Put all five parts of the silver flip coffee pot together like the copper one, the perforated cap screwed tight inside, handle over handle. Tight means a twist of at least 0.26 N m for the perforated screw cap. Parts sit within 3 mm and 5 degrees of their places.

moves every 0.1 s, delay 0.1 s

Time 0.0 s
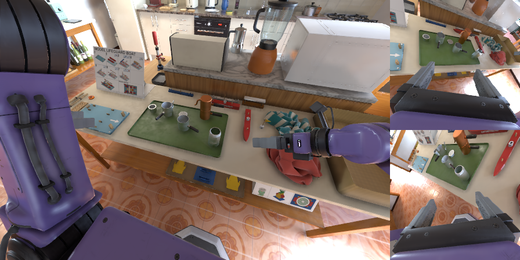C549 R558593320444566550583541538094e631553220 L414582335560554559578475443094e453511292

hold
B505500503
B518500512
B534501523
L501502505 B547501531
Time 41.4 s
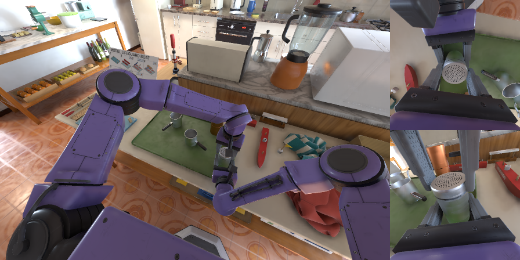C549 R536646336515527595599500485067e586570284 L536633333500600499411500545057e457551326

hold
L500497500
R500499500 L500485500500499500500e499489496
L499469500500498500500
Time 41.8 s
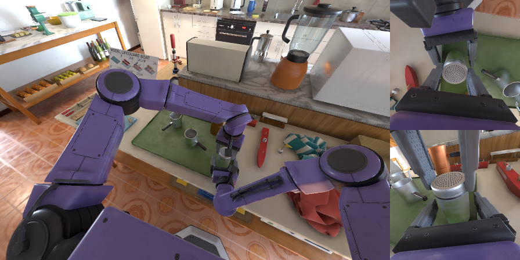C549 R536646336514526596599500486086e586570284 L536633333500600499411500546057e457550326

L498452502500495500500
R499497499 L497440503500492500500
R494487497500500498500 L495433506500489500500
R489476496500499495500 L493430508500486500500
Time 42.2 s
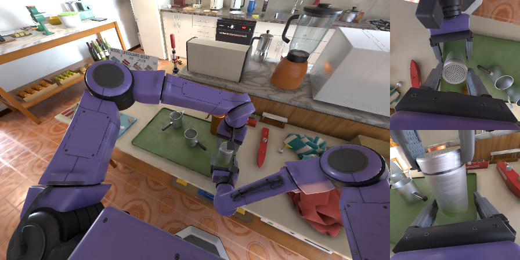C549 R536646336513526596599500486086e586570284 L535619333500600500409500541057e454542323

R486472499500499488500 L489430511500485500500
R486475503500499481500 L485431513500484500500
R487481506500498477500 L481433517500484501500
R489485507500498475500 L477436522500484501500
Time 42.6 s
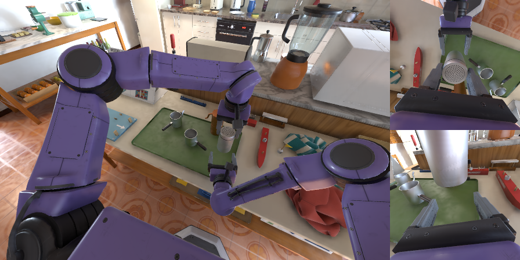C548 R533639336515524596599490487086e582565285 L532600336500600500404500528057e450535319

R491488507500498474500 L472442528500484501500
R492489507500498474500 L467449533500484500500
R492490507500498474500 L461462540500484500500
R492490507500498474500 L455476544500484500500
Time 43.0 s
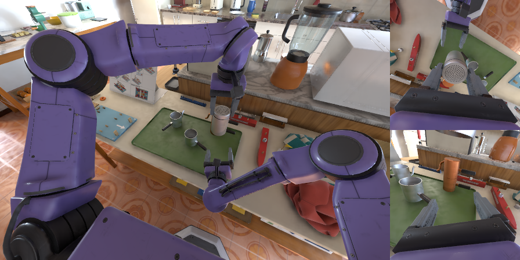C548 R529634338519519596591460490086e571558286 L523579346500600500400500509057e444528314

R492490507501498474500e481497501 L453495547500485500500
R492491507501498474500e489504502 L453512546500484500500
R493491506500498474500e496508502 L457530543500484501500
R492491506500498474500e498509502 L461542539500484501500
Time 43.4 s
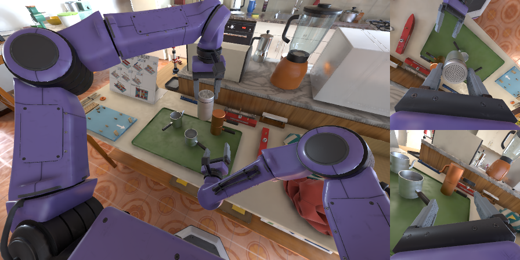C549 R527631341522512597576436491086e566558286 L509578360501600499400501492057e437531315

R492491506500498474500e498509502 L467552533500484501500
R491490506501498474500e499509502 L471558527501485500500
R491490507501498473500e499509502 L477560521501485500500
R491490506501498473500e496505501 L482560516501486500500
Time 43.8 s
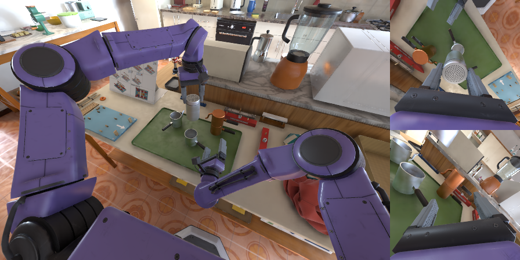C549 R524628343522506597556417492086e566561287 L498594370500600499403500475057e431538319

R491490506500498474500e496504501 L489553510500488500500
R491490505500498474500e498505501 L494544506500492500500
R491490505500498474500e501506501 L497529503500495500500
R491491505501498474500e502507501
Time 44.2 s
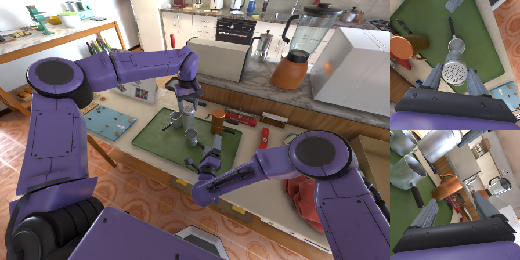C549 R522626344521500598533406493086e565562287 L494609374500600499407500464057e430544322

R491490505501498474500e501506501
R491490505501498474500e501505501
R490490505500498474500e503506501
R490490505500498474500e502502500
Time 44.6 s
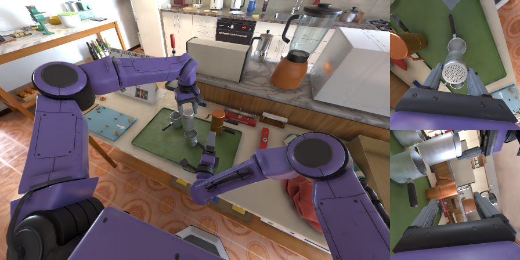C549 R519623346518494598505400493086e565564287 L494613374500600499407500462057e429545322

R490490504500498474500e503503500
R490490504500497473500e500500500
R490490503501497474500e500499500
R490490502501498474500e501499500
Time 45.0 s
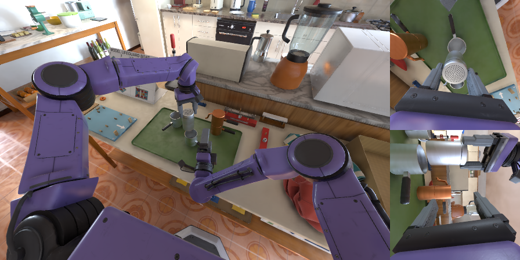C549 R515619348513489599474404493086e566564287 L494613374500600499407500462057e429545322

R489490502501498474500e499495499
R489490502500498474500e501495499
R489490501500498474500e502495499
R489490500500498474500e501493499
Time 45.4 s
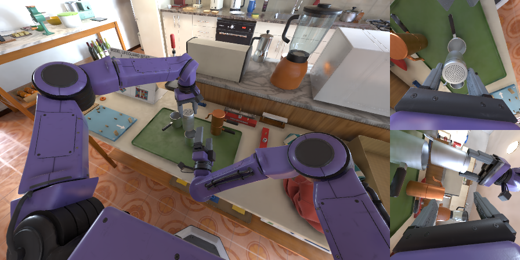C549 R512616348508486599451413491086e566563287 L494613374500600499407500462057e429545322

R489490499500498474500e500493499
R489490498500498474500e503494499
R489491497500498474500e502491498
R490491495501498474500e499489498
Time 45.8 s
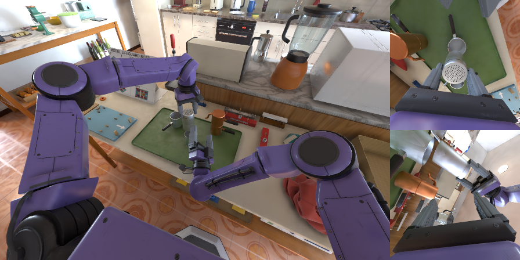C549 R509613348501484599429431490086e566562287 L494613374500600499407500462057e429545322

R491492493501497474500e498487497
R492494491501497474500e503490498
R493497490500498474500e502491498
R495499489500498476500e500492498
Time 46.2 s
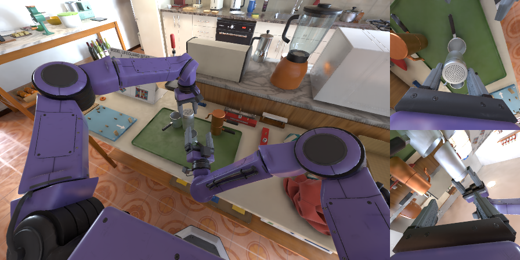C549 R505611346493484599411457487086e566558286 L494613374500600499407500462057e430545322

R497505489500499479500e500497499
R498510489500499483500e502505501
R499509492500499489500e503507501
Re503505501
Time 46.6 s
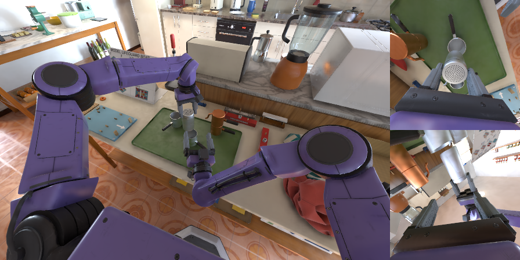C549 R504612343489486598403478486086e567558286 L494613374500600499407500462057e430545322

hold
hold
hold
R500500500
L500500499
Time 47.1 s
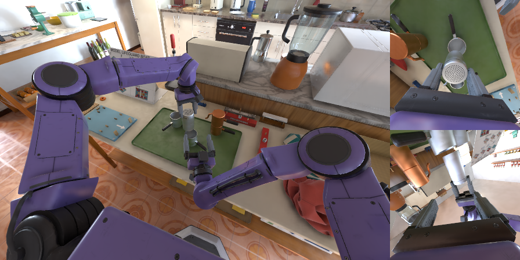C549 R504613342488487598403481485086e567558286 L494613374500600499407500462057e430545322

L502500494
L504500488
L506500483
L507501480
L507503481
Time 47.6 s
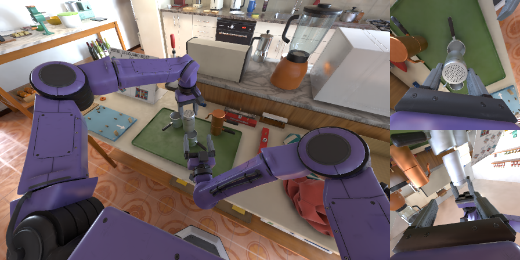C549 R504613342488487598403481485086e567558286 L495613371500600500407500462057e429545322

L506505483
L504508489
L503510494
L501515497
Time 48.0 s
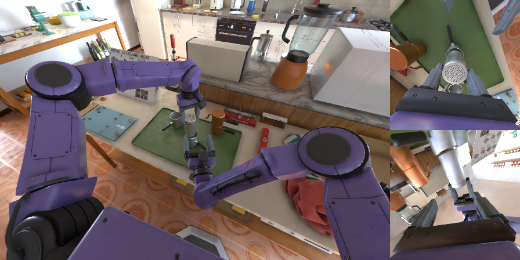C549 R504613342488487598403481485086e567558286 L497614366500600500407500462057e427545322

L501519499
L500524500
L500528500
L500531500
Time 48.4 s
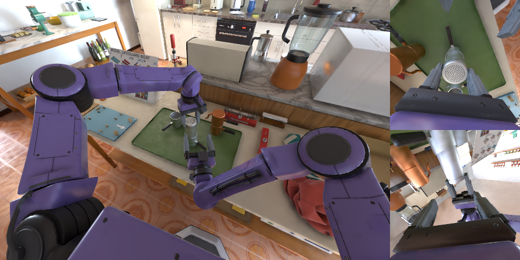C549 R504613342488487598403481485086e567558286 L497620366500600499407499462057e428547323

L500531500
L500528500
L500522500
L500514499
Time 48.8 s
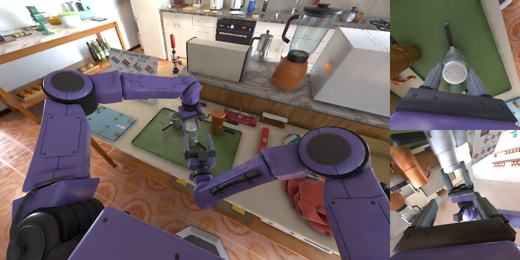C549 R504613342488487598403481485086e567558286 L497629366500600499407499462057e428551324

hold
hold
hold
L500501500
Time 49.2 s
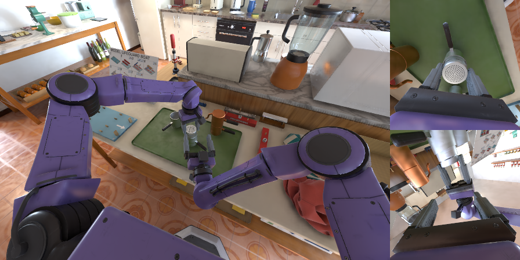C549 R504613342488487598403481485086e567558286 L497633366500600500407500462057e429552325

hold
L500501500500500500529
hold
hold
hold
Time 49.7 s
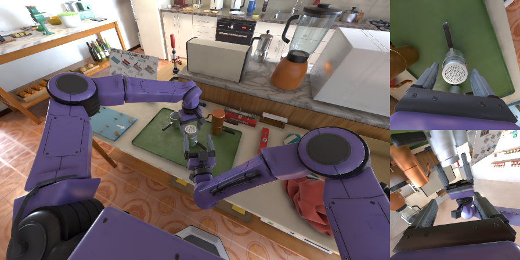C549 R504613342488487598403481485086e567558286 L497633366500600499407500462086e428553325

L499498501
L496489504500497498500
L493480509500494497500
L491479512499488494500
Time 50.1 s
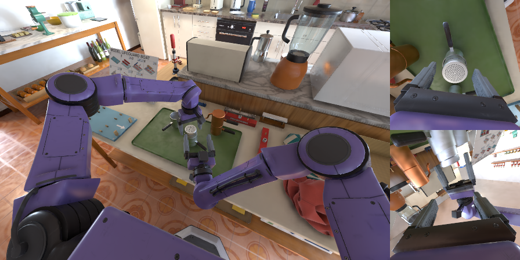C549 R504613342488487598403481485086e567558286 L497632366501600500408501461086e428552325

L490484513498483492500
L490491513498479490500
L491496513498477489500
L491498513498476489500
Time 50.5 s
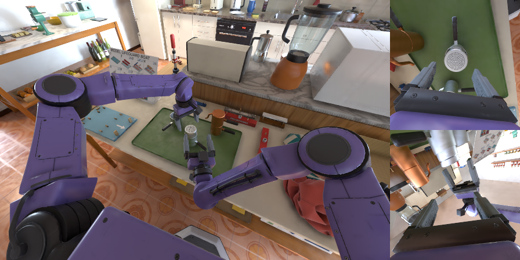C549 R504613342488487598403481485086e567558286 L494627370509600499417507445086e423552323

L492499513498476489500
L492499513498476488500
L492499512499476488500
L492500513499476488500
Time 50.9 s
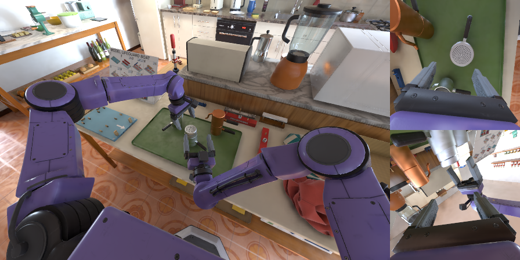C549 R504613342488487598403481485086e567558286 L491626374522598501435515425086e417556322

L492500513499476489500
L492500513498476489500
L492500513498476489500
L491500514498476488500
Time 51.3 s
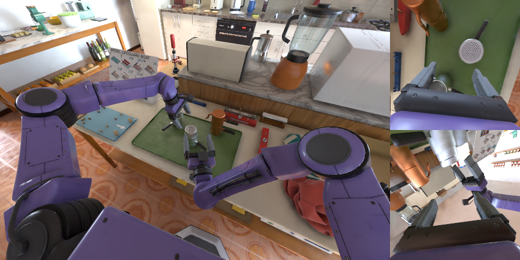C549 R504613342488487598403481485086e567558286 L488626379534594507462520410086e409560319

L491500514499476488500
L491501514499476488500
L491501514498476488500
L491501514498476489500
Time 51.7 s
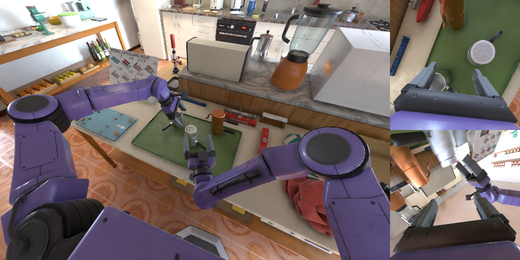C549 R504613342488487598403481485086e567558286 L485627383542589516490522403086e404563316

L491501514498476489500
L490501514499476489500
L490501514499476488500
L490501514499476488500
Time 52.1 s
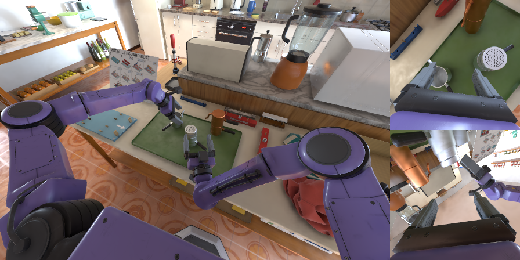C549 R504613342488487598403481485086e567558286 L482627388548584526518520404086e400565313

L490501514498476488500
L490502514498477489500
L489502514498477489500
L489503514498476489500
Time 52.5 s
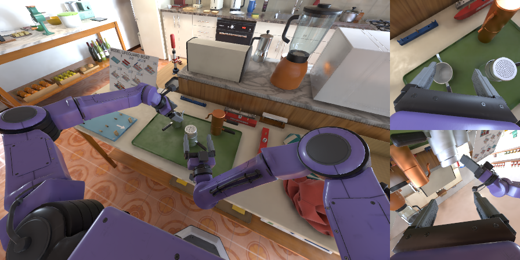C549 R504613342488487598403481485086e567558286 L480628392550579535541515410086e398567311

L489503514499476488500
L489503513499477489500
L490505513499478489500
L490508512499481491500
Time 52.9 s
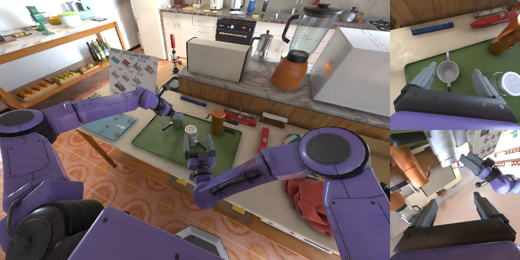C549 R504613342488487598403481485086e567558286 L476629396548574547564507423086e396568310

L492512510499485493500
L494510507499490495500
hold
hold
